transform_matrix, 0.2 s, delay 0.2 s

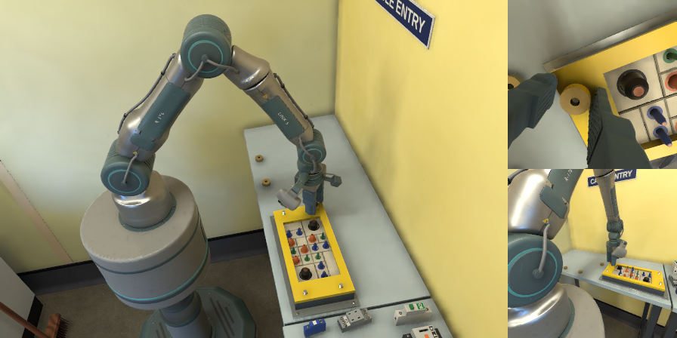R 475 -204 61, 0 1 -100, -84 -54 0, 38. Base. Camera 40 -889 973, 27 69 -67, 89 -45 -11
matrix: 0.539 -0.843 0.000 0.475 -0.843 -0.539 0.008 -0.204 -0.007 -0.005 -1.000 0.061; gripper: 0.038
base: 0.000 0.000 0.000

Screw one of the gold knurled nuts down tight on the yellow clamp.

matrix: 0.589 -0.808 0.001 0.479 -0.808 -0.589 -0.003 -0.202 0.003 0.001 -1.000 0.060; gripper: 0.000
